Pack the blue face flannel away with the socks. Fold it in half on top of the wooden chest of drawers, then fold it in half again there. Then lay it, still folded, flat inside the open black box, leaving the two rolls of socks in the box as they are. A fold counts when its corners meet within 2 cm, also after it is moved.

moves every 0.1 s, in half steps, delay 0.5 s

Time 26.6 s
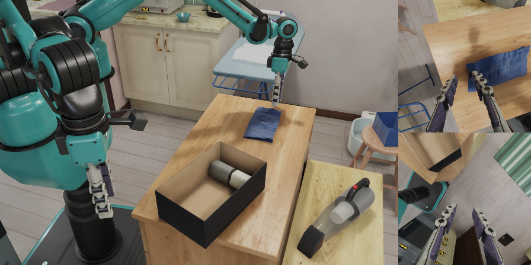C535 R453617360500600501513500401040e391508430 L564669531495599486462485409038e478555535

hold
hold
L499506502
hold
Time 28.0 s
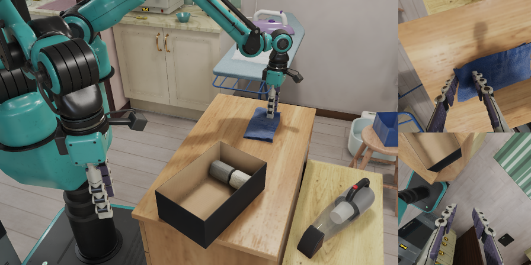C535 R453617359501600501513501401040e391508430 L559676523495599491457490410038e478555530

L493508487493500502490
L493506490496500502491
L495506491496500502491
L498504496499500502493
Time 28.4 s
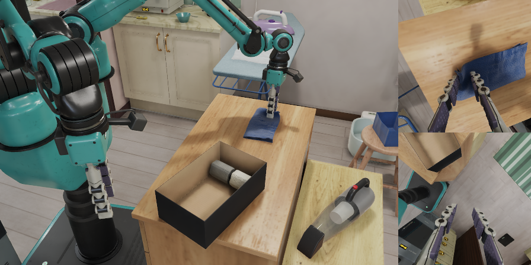C535 R453617359501600501513501401040e391508430 L559676523493599486457485411028e478556531

L498506499499500502494
L498506499500500500495
hold
L500506503
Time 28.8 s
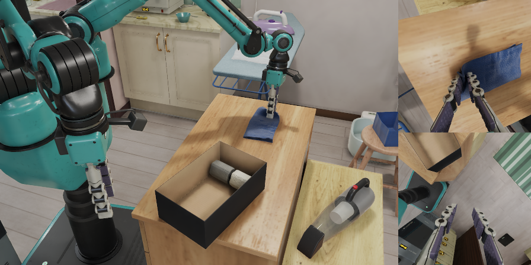C535 R453617359501600501513501401040e391508430 L558676521491598482458480412011e479557531

hold
hold
L500492500505500496500
L498476499510500493500
L497466498515500491500
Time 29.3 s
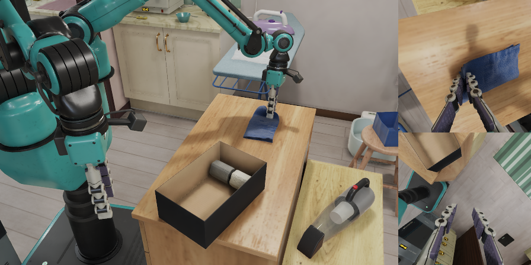C535 R453617359501600501513501401040e391508430 L558676520491598482458479412007e479557531

L495460496515500491500
L495468496
L498480499507500498500
L500492500503500500500
hold
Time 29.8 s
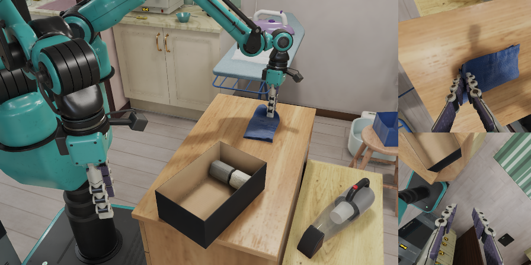C535 R453617359500600501513501401040e391508430 L558675520493599485457483411006e478555530

hold
hold
hold
L494484485505502496500
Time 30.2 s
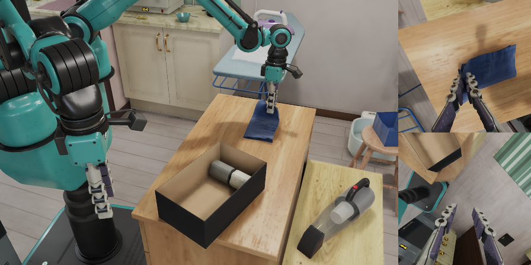C535 R453617359501600501513501401040e391508430 L558670520496599491457490410006e475550528

L487472467509502495500
L479458439513502493500
L472456418516502492500
L469472406
L468496404507502498500
L472520415
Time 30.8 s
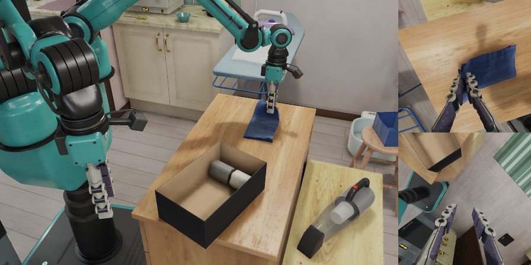C535 R453617359500600501513501401040e391508430 L558670519496599491457490410006e475550528

L477532429
L481536443
L485532458
L490520474
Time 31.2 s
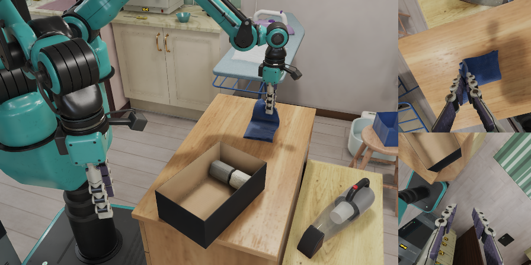C535 R453617359500600501513501401040e391508430 L554664507500600499455499410006e470543520

L494510488
hold
hold
hold
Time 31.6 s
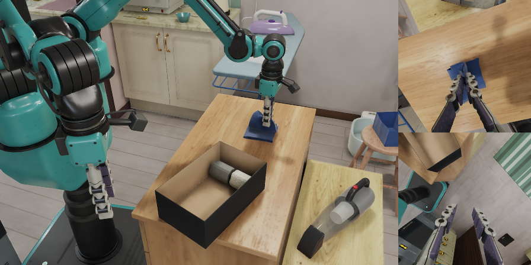C535 R453617359500600501513501401040e391508430 L550668494500600500455500411006e470545513

L497498498512500494500
L495498496524498488500
L493498492541498479500
L493498490554496473500
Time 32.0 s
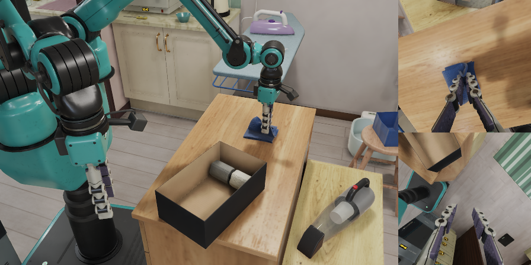C535 R453617359501600501513501401040e391508430 L549671491500600500455500411006e471547511

L493498490562496469500
L493498490566496467500
L493500490567496468500
L493500490563496470500
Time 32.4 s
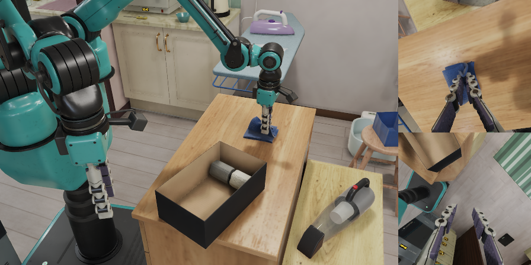C535 R453617359500600501513501401040e391508430 L548672490503600508456509411006e470546509

L495500491555496474500
L495498496541496479490
L496498499525498487500
hold
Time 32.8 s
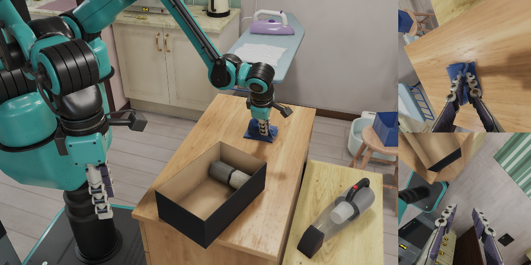C535 R453617359500600501513501401040e391508430 L547672488519589541462545419006e467549498

hold
hold
hold
hold
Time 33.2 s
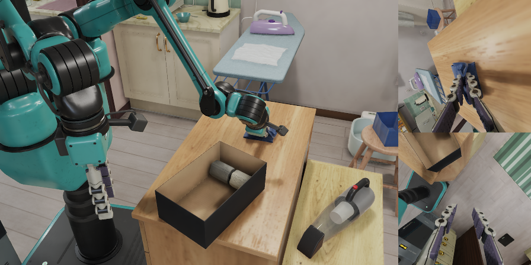C535 R453617359500600501513501401040e391508430 L546672487529570565472572436006e467559486

hold
L501488511498510503500
L506480522494520505500
L510470533490532507500
L508470536488536506500
L504484524491528505500
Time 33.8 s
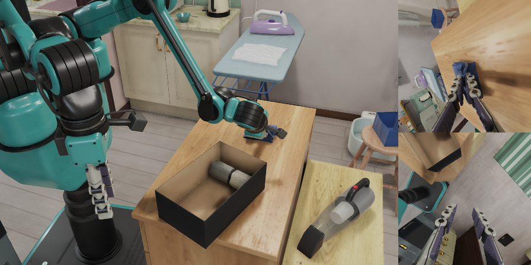C535 R453617359500600501513501401040e391508430 L546672487530567567473574438005e467562484

L496502505494516505500
L495518491
L492522484499500502500
L493516490
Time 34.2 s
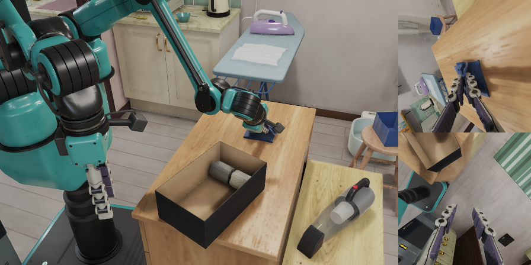C535 R453617359500600501513501401040e391508430 L547669490536571561464571439005e466556487

hold
hold
hold
hold
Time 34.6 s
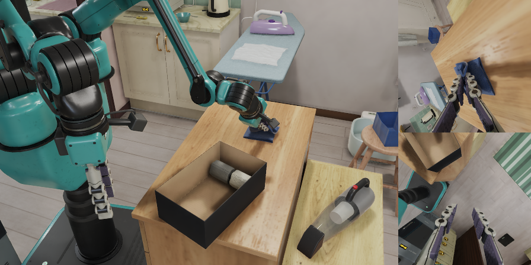C535 R453617359500600501513501401040e391508430 L547670491540574555456567441005e465551490

L502492504500500500511
L504486505500500500521
L500482500499498502500
L495478491498494503500
L484476475495490504500
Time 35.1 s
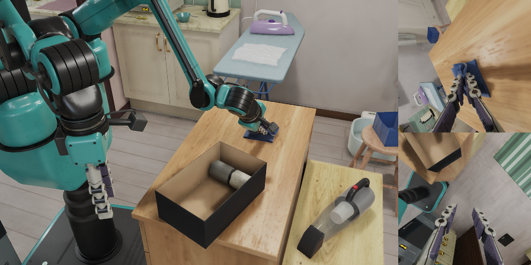C535 R453617359501600501513501401040e391508430 L547672490539574555457567440005e465553489

L478474460491486505511
L480472457476482512500
L491470460461480518514
L502470471446478527500
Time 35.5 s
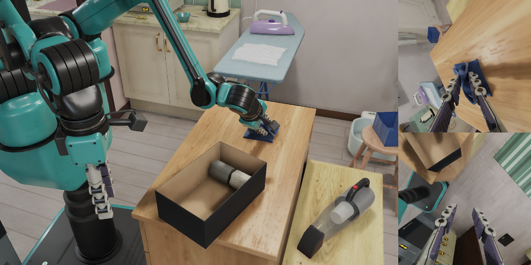C535 R453617359500600501513501401040e391508430 L547670490538574555457567440026e465552490

L510472480440478529509
L514476488444480527500
L513482493453484522500
L508488496470490512500
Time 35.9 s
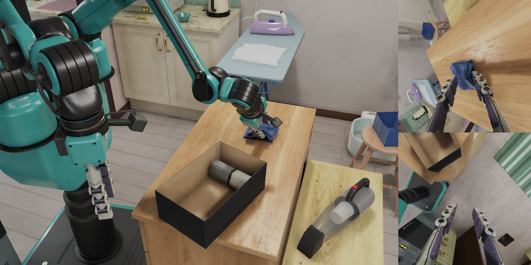C535 R453618359500600501513501401040e391508430 L544666483531580552459560431040e463549489

hold
hold
hold
hold
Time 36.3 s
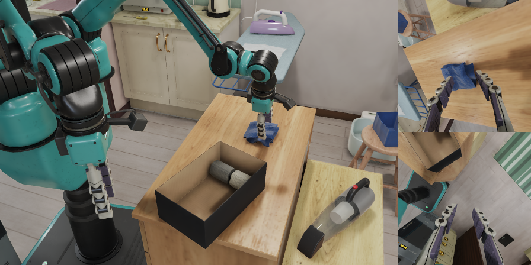C535 R453617359501600501513501401040e391508430 L546663480512596527462529412057e463543498

hold
hold
L506518512496500502500
L514540518493500502500
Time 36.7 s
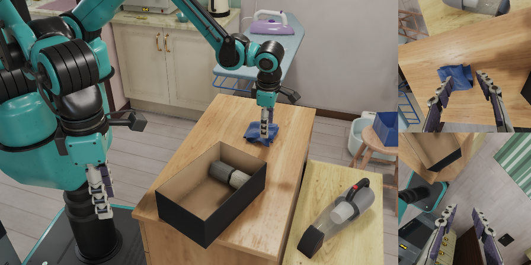C535 R453617359501600501513501401040e391508430 L547662479507598518464519409057e464542501

L516556522493500502500
L512560514
L505554509
L500546503499500502500
L499530502
hold
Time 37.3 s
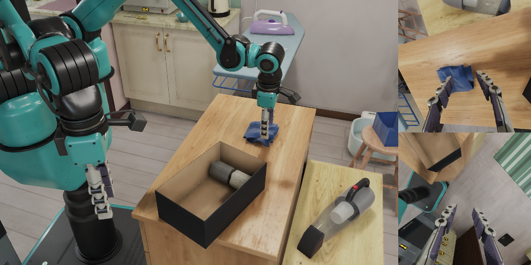C535 R453617359501600501513501401040e391508430 L547664480506598517464518408057e466544502

hold
hold
hold
L501502506500500500491
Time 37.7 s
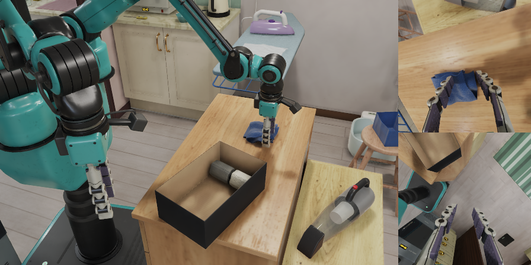C535 R453617359501600501513501401040e391508430 L549674482506599515464516408057e470550502

L501500508501500498483
L503500512504500498500
L503500512505500496481
L501502511507500498500
L503502510507500498490
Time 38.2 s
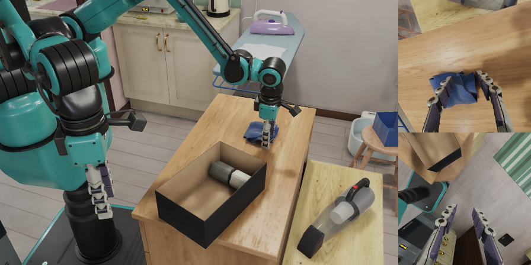C535 R453617359501600501513501401040e391508430 L549676482505599515464516408057e471552502

L503502512510500497500
L503502510511500496500
hold
hold
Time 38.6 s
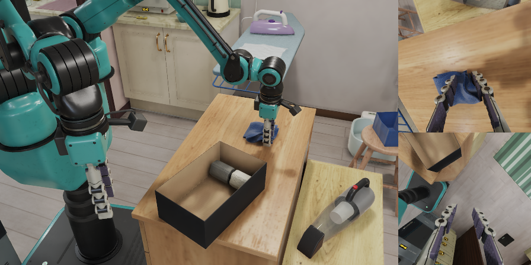C535 R453617359501600501513501401040e391508430 L550675483507598517464518409032e471552502

hold
hold
hold
hold
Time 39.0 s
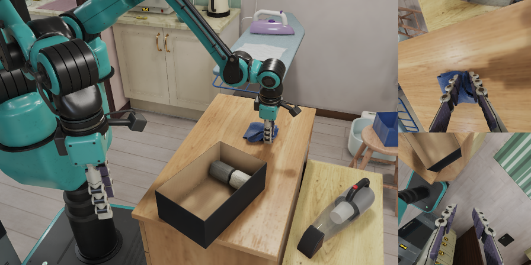C535 R453617359501600501513501401040e391508430 L550675485508597523464524410022e471552501

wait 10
L501500508500500500493
L503500510
L503500510
L501502508
hold
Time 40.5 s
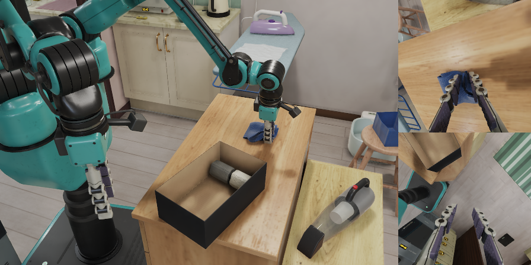C535 R453617359501600501513501401040e391508430 L550675485509597524464526410023e471552500

hold
hold
hold
hold
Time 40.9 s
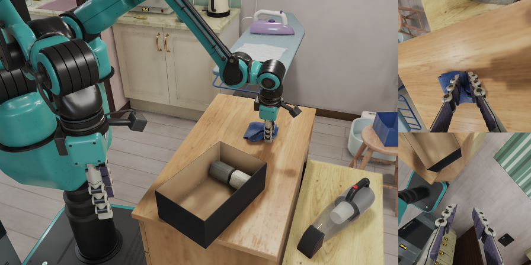C535 R453617359501600501513501401040e391508430 L551675486509597525464526410017e471552500

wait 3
L500490500501500498512
L496478495500500500528
L489458489497500500500
L479440484494500501528
L466438482490500503500
L461448482488500503500
L469468488
hold
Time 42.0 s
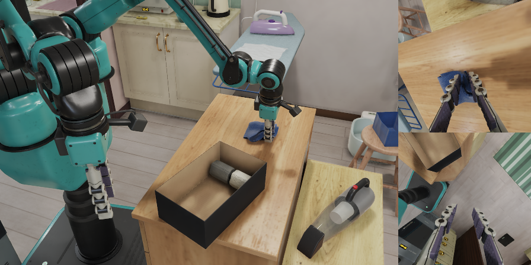C535 R453617359500600501513501401040e391508430 L551674485509596525464527410029e470552500

L493492500497500500500
hold
hold
hold
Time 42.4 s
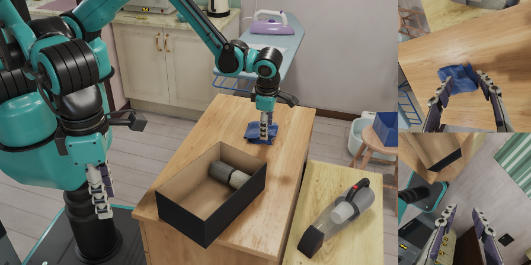C535 R453617359500600501513501401040e391508430 L547666483508597522464523410057e465544502

L496510505499486502488
L494526508499474502484
L493542510499470502500
L492550507497476500500
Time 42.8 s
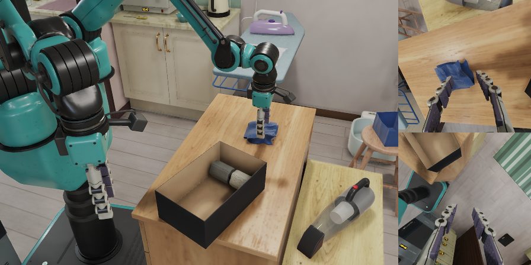C535 R453617359500600501513501401040e391508430 L544664481508598518464520409057e464541502

L494550505
L496544502
L498530503500498500500
hold
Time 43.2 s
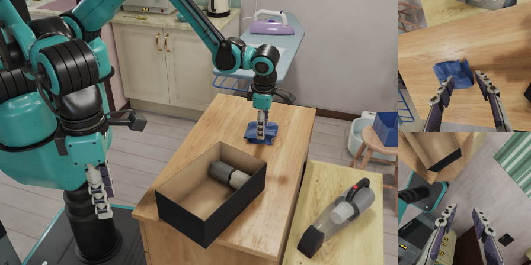C535 R453617359501600501513501401040e391508430 L544666482506598518472519406043e465543502

L499504502
hold
hold
L499502504500500500490
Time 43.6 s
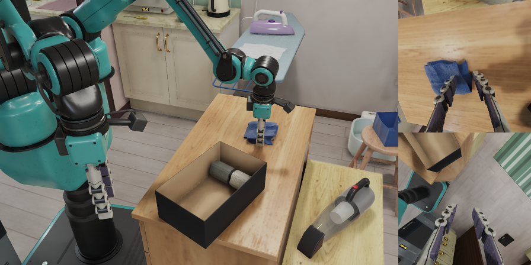C535 R453617359501600501513501401040e391508430 L543674482504598518479518404041e468548501

L500500510503500500480
L500500513
L500500513497500500490
L503500515493500502490
L502500517488500503492
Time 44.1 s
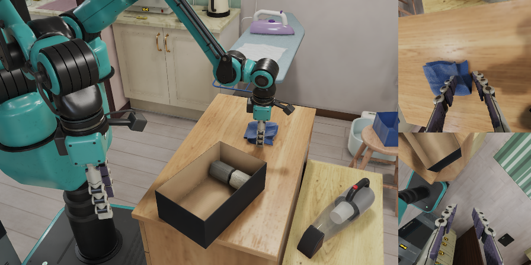C535 R453617359501600501513501401040e391508430 L543675483504598519480519404041e469549501

L503502520486500502494
L503502520486500502500
hold
hold
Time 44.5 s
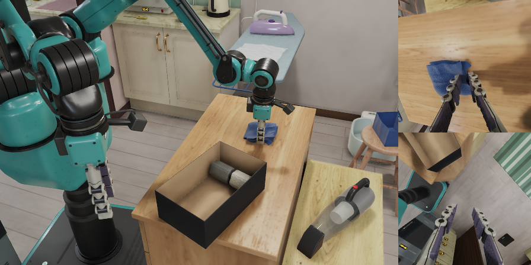C535 R453617359501600501513501401040e391508430 L543675484504598520480521404016e469549501

L501504506
hold
hold
L502486514497502500500
